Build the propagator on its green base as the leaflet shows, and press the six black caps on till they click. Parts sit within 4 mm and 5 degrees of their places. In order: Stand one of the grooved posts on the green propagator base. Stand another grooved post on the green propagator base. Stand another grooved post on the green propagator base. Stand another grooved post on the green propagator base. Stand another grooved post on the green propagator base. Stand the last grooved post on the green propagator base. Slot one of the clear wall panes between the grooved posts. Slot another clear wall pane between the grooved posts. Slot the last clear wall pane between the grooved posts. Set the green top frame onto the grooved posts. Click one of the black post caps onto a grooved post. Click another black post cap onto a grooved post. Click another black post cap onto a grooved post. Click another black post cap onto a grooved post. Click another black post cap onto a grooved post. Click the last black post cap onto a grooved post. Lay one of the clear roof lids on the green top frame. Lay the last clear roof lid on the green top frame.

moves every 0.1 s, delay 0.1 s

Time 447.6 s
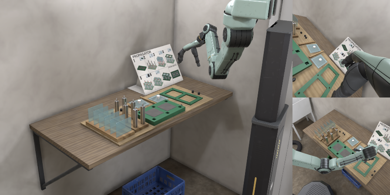C525 R572700821500600500413500550115t519487648i527625649m505626650r484626645e604682734

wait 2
Ri501500500m501500500r500488501
Ri502500500m502500500r500451492
Ri503500500m502500500r502431465
Rm502500500r503444438
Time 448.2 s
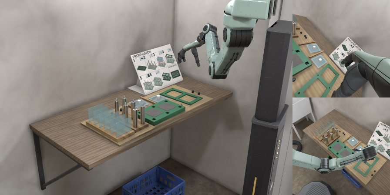C525 R572700821500600500414500550115t519487648i529625649m507626650r483588642e604682734

Rr504476447
hold
hold
R499500499i500499500
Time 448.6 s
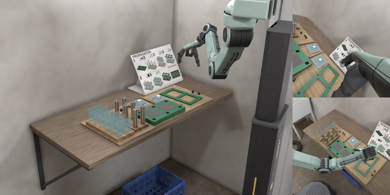C525 R572700821500600500414500550115t519487647i530625649m508626650r487549581e604682734

R492501494501500499500t500504501i500494501m500496500
R484502488503501498500t500507501i500491501m500493500
R476503482504502497500t500509501i500490500m500490500
R469505477505502496500t500510500i500490500m500490500
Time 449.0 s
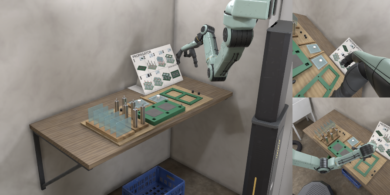C525 R565700817503600504414500552103t520494649i530615650m508618650r487549580e600686729

R462506472506502495500t500510500i500490500m500490500
R457506469507503495500t500510500i500490500m500490500
R455507467507503494500t500510500i500490500m500489500
R455507466507502494500t500511500i500490500m500489500
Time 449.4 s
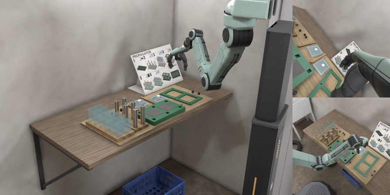C525 R548703804511598514417502555076t520507649i530601650m508605650r487549580e590695716

R455507467507502495500t500511500i500489500m500489500
R455507467507503495500t500510500i500489500m500490500
R454507467507503494500t500510500i500489500m500490500
R454507467507502494500t500509500i500490500m500490500
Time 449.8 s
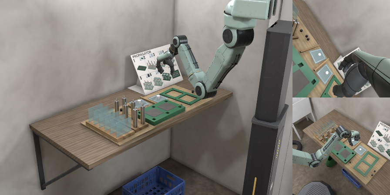C525 R528706790520595524419503559049t520521649i530587650m508591650r487549580e580700703

R455507467507502495500t500509500i500494500m500489500
R455508466507503495500t500509500i500496500m500495500
R455507467507503494500t500503500m500496500
R455507467508502494500m500499500
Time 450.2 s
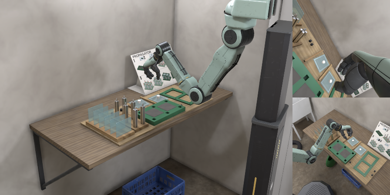C525 R509709776530590533423503563031t520531649i530580650m508581650r487549580e571701693

R454507467508502495500t500504499i500497499m500496499r500500499
R454507467507503495500t500502500i501500500m500499500
R455507467507502495500t500502500i500499500m500499500
R456508468507502495500i500501500m500501500
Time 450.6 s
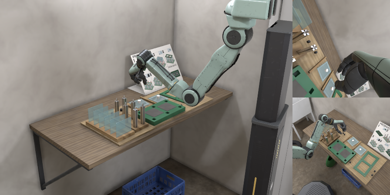C525 R489712761539582541425502567027t520532649i531579650m508579650r487549579e560698685

R458507469507502495500
R461507472506502495500
R467509476505502496500
R473511480505501497500
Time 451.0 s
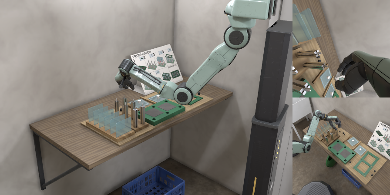C525 R472715749547575547428501570028t520532649i531579650m508580650r487549579e548692679

R482515487504501498500
R490517493502501498500
R496513497501500499500
R499509499
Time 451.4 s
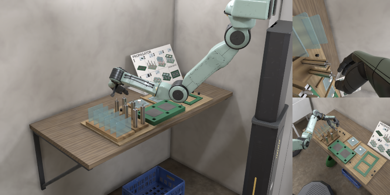C525 R466721745550571550429500571028t520532649i531579650m508580650r487549579e544689677

R500505500
hold
hold
R501504500501500500500
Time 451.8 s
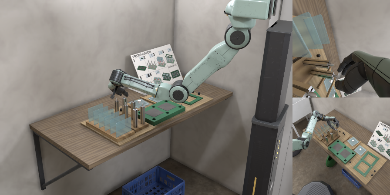C525 R466723745550571550429500571028t520532649i531579650m508580650r487549579e544690677

R501509501
R500514501
R500516501
R500516500
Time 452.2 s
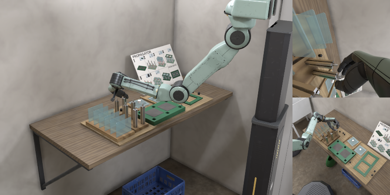C525 R466728746550570550429500571028t520532649i531579650m508580650r487549579e545690676

R500514500
R500511500
R500507500
hold
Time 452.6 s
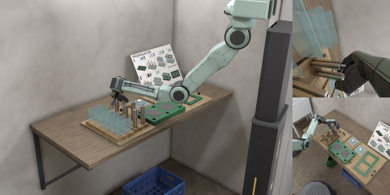C525 R466733746550570551429500571028t520532649i531579650m508580650r487549579e545690676

hold
hold
R500501500499500500500t500504500i500497500m500497500
R500502500t500505500i500496500m500496500
R500502500t500505500i500496500m500496500
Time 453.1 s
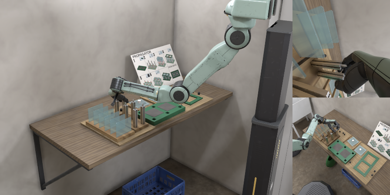C525 R466734746550571550429500571024t520535649i531578650m508578650r487549579e545690677

Rt500504500i500496500m500496500
Rt500504500i500496500m500496500
Rt500499500i501500500m500499500
Rt500506498i500498499m500499499
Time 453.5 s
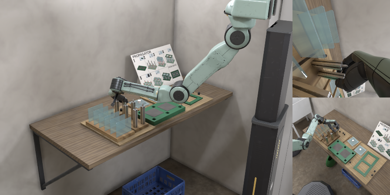C525 R466734746550571550429500571018t520537649i531574650m508574650r487549579e545690677

Rt501512496i499496498m500496498r500500496
Rt501516495i498493498m500494497
Rt501514496r500500496
R500498500r500500497
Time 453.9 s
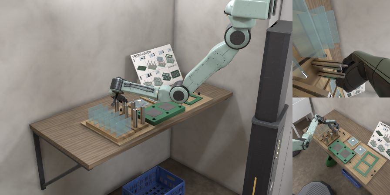C525 R466734746550571550429500571015t520540648i530574650m508574649r487549575e545690677

R500493500r500500497
R500486500r500500497
R502478501r500501497
R506472504r500501497
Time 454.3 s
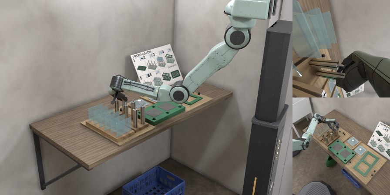C525 R466730746550571550429500570015t520540648i530574650m508574649r487549572e545690677

R520476514
R534483524r499501498
R543491529
R545495531
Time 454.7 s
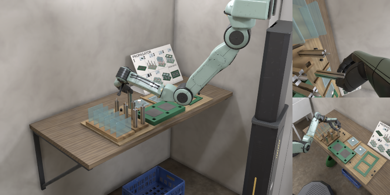C525 R479720755549571550429500570015t520540648i530574650m508574649r486551569e554696679

R545498532r500501499
R545497531
R545497530
R545497531
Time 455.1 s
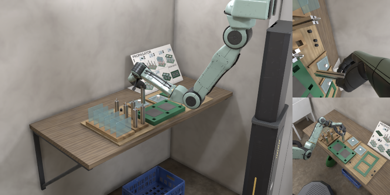C525 R497719767549571550429500570015t520540648i530574650m508574649r486551568e564701682

R545497531
R544497531
R542497529
R539498526
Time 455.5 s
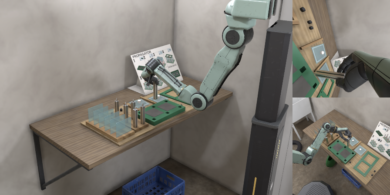C525 R519718782550571550429500570015t520540648i530574650m508574649r486551568e577705685

R533501522
R527505519
R519510513
R511514507
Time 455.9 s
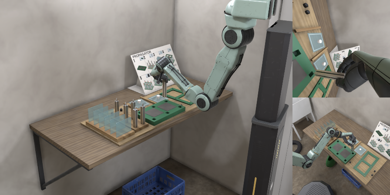C525 R531719790550571550429500571015t520540648i530574650m508574649r486551568e581706686

R505512503
R501507500
R499504499
hold
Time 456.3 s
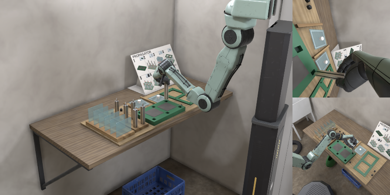C525 R532724791550571550429500571015t520540648i530574650m508574649r486551568e584707685

R500501500
hold
hold
R500499500
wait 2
R500503498500499500500
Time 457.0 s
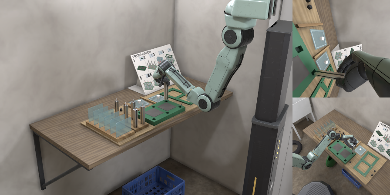C525 R532724791550571550429500571015t520540648i530574650m508574649r486551568e584707685

R500506497500498500500
R500507497500498500500
R500507499
R500507500
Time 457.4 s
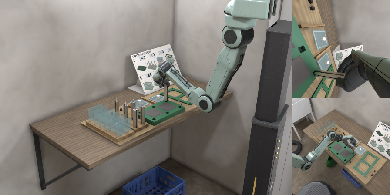C525 R532727790549571551428500569015t520540648i530574650m508574649r486551568e585708683

R500505500
hold
hold
hold
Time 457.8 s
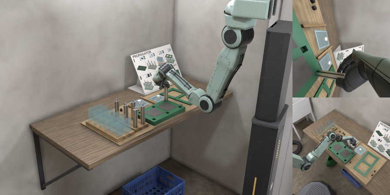C525 R532728790549571551428500569015t520540648i530574650m508574649r486551568e586708683

R500503500500500501500
R501507500
R502509501500500501500
R502509501500500502500t500509497i500494498m499495498
R501506500t500503499i500498499m500498499
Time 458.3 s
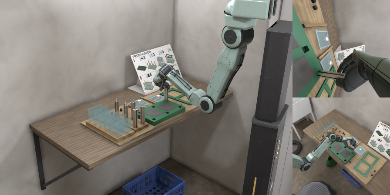C525 R533731791548572551428499569015t520540648i530574650m508574649r486551568e587709682

R500503500t500499500i500501500m500501500
hold
Ri500501500m500501500
Rt500499500i500501500m500501500
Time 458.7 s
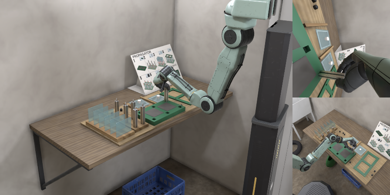C525 R533733791547572551428498569018t520538648i531576650m508576649r486551568e587709682

Rt500497500i500503500m500503500
Rt501496500i500503500m500503500
Rt500497500r500499503
R500499500t500498500r500499506
R500494500i500501500m500501500r500499506
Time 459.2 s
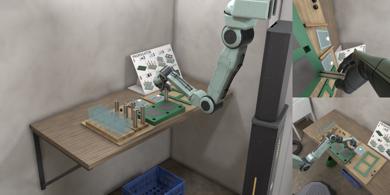C525 R533733791547572551428499569025t520534648i531579650m508579649r486551570e587709682

R500487500t500499500r500499506
R500478499r500499505
R498472497r500499505
R488473487
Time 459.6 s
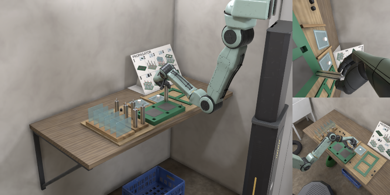C525 R533726790547572551427498569027t520533648i531579650m508579649r486549577e586708683

R477478475
R469487466500501499500
R465496462
R465500460
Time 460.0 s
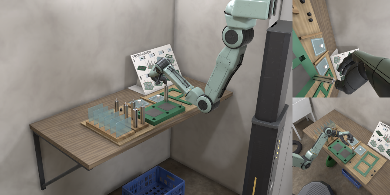C525 R522718778547572551428499569027t520533648i531579650m508580649r486549580e580707681

R465500460
R465500461499501499500
R465500461
R464500461
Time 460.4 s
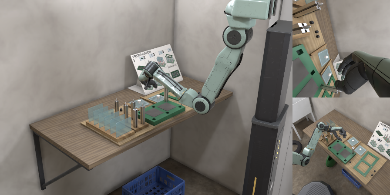C525 R507718761549571550428499570027t520533648i531579650m508580649r486549580e573706677

R464500460
R465499460500501500500
R466500461
R467504464
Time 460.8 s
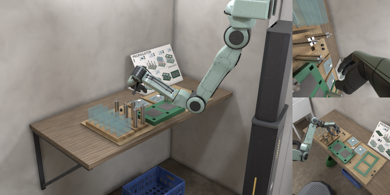C525 R491718743549571550429499571027t520533648i531579650m508580649r486549580e563702672

R472510469499500499500
R483520481
R492527492
R498527498
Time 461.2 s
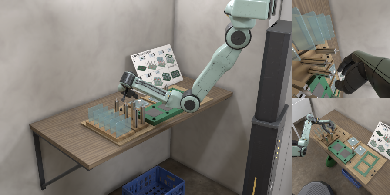C525 R481724732550570550429500571027t520533648i531579650m508580649r486549580e558700669

R500521500500500501500
R501515500
R500510500
R500506500
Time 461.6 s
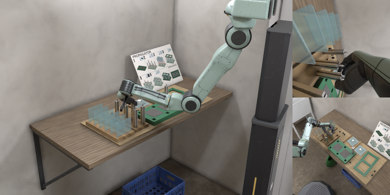C525 R480732732550571550430500571027t520533648i531579650m508580649r486549580e559701669

hold
hold
R500499500
hold
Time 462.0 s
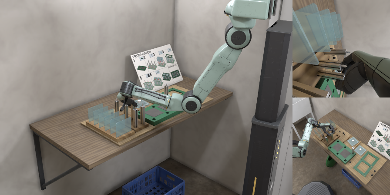C525 R480733732550571550429500571027t520533648i531579650m508580649r486549580e559701669

hold
R500501500t500502500i500497500m500497500
R501501500t500504500i500496500m500496500
Ri500496500m500496500
Rt500503500i500495500m500496500
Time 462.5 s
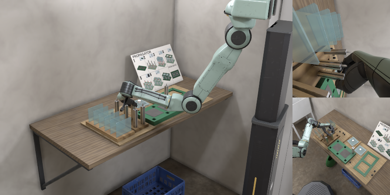C525 R481734732550571550429500571020t520537648i531576650m508576649r486549580e560701669

Rt500503500i500496500m500496500
Rt499498500i500495500m500496500
Rt500501500i500499500m500499500
Rt500508498i499497499m500498499r500500498
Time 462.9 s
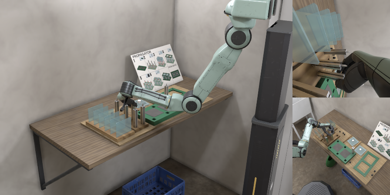C525 R481734731550571550429500571018t520535649i531572650m508572650r486549580e560701669

Rt501516496i499496498m500497498r500500496
Rt501515496i499494498m499495498
R500499500t501514496i499492497m499493497r500500497
R500494500r500500497
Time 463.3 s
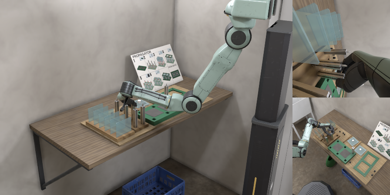C525 R481734732550571550429500571015t520539648i531573650m508573649r486549576e560701669

R500486500r500500497
R503477501r500501497
R508471504r500501497
R522476512500500499500
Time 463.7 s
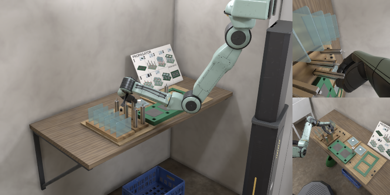C525 R482724732549571550429500571015t520539648i531572650m508573649r486550571e560701669

R538484519r500501497
R547491524
R549495526
R549498526r500501498
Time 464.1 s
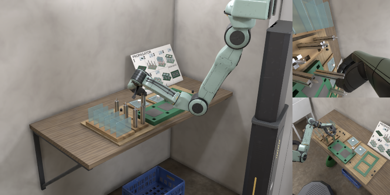C525 R498720741550571550429500570015t520539648i531572650m508573649r486551569e569705671

R549498526
R549497525
R549496525
R549497526
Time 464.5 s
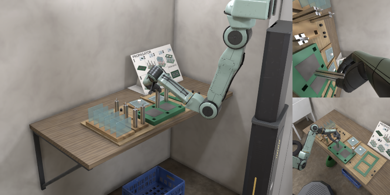C525 R523718753550571550429500570015t520539648i531572650m508573649r486552567e587711671

R549497526
R545497524
R542498522
R537500519
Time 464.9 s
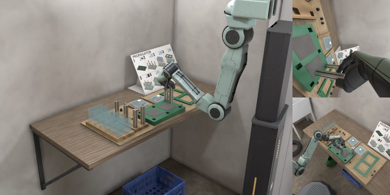C525 R543717764550571550429500570015t520539648i531572650m508573649r486552567e598712668

R531504515
R521510511
R512515506
R505512503
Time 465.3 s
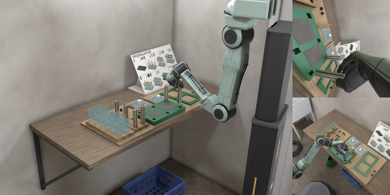C525 R553721770550571550429500571015t520539648i531572650m508573649r486552567e602713665

R501507500
R500504500
R500503500
hold
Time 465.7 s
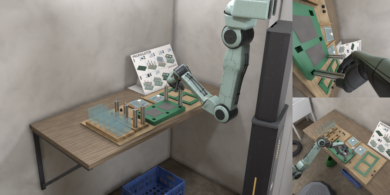C525 R554724770550570550429500571015t520539648i531572650m508573649r486552567e603713664

hold
hold
R500503500
R500506501
R500507501
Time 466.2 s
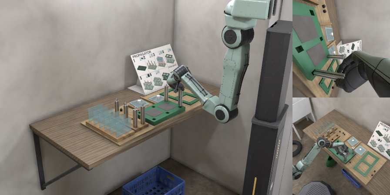C525 R554725770550571550429500571015t520539648i531572650m508573649r486552567e604713664

R500506500
R500506499
R500505500
hold
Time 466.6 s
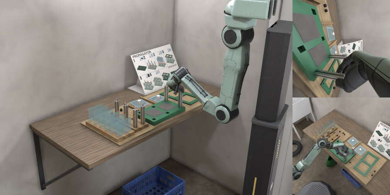C525 R554728770550570550429500571015t520539648i531572650m508573649r486552567e604713664

R500500500500500501500
hold
hold
R500503499
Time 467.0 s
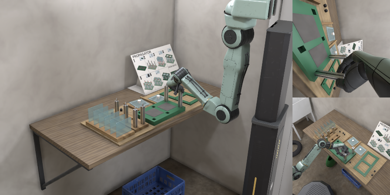C525 R554728770550571550429500571015t519539648i531572650m508573649r486552567e604713663

R500507499
R500509499501500500500
R500510499t502511497i499494498m500495498
R500507499t501504499i500498499m500498499
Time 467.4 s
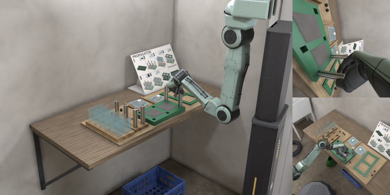C525 R554732770550570551429499571015t520538648i531572650m508573649r486552567e606713662

R500503499t500499500i500501500m500501500
hold
Rt500499500i500501500m500501500
Ri500501500m500501500
Rt500497500i500503500m500503500
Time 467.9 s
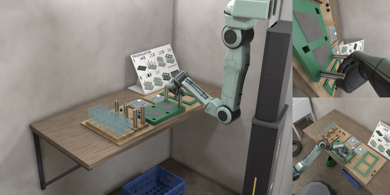C525 R554732769550570551429499571019t519536648i531574650m508574650r486552567e606713662

Rt500496500i500503500m500503500
Rt500497500i500504500m500503500r500499502
R500499500m500503500r500498507
R500494500r501497508
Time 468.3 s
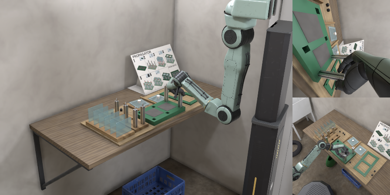C525 R554732769550570551429499571026t519533648i531578650m508578650r486551568e606713662

R500487500r500498508
R499479500r500499506
R497472498
R487473489
